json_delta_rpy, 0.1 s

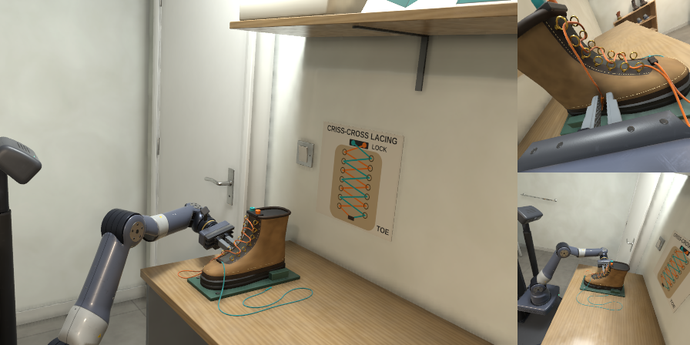R 579 50 74, 22 -94 -27, -97 -18 -17, 13. Base. Camera -205 -1167 642, 56 80 -21, 83 -56 6

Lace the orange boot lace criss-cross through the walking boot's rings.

{"arm": {"grip": 0.20}}
